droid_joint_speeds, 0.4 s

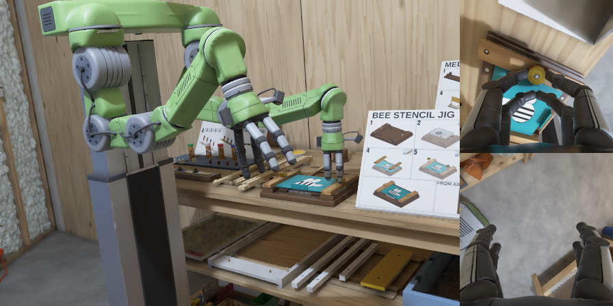R joints 0 -4 83 53 58 -145 86, 580 -197 246, 34 0 -94, 83 -47 30, 126, tips 18 -74 147, 18 74 147, -18 74 147, -18 -74 147. L joints 23 -30 95 36 135 127 -135, 439 350 63, 0 -1 -100, 40 -92 0, 22, tips 18 20 146, 18 -19 146, -18 -6 141, -18 6 141. Torso joints 747. Base. Camera 1096 -904 461, -64 74 -20, 77 63 -10

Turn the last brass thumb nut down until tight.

[0.00, 0.00, 0.00, 0.00, 0.00, 0.00, 0.00, 0.00, 0.000, 0.000, 0.000, 0.000, 0.000, 0.000, 0.000, 0.000, 0.000, 0.000, 0.000, 0.000, 0.00, -0.02, 0.01, 0.02, 0.01, -0.02, -0.05, 0.81, 0.000, 0.036, 0.013, 0.000, -0.055, 0.023, 0.000, -0.019, 0.007, 0.000, 0.018, 0.007, 0.000, 0.000, 0.000, 0.000]
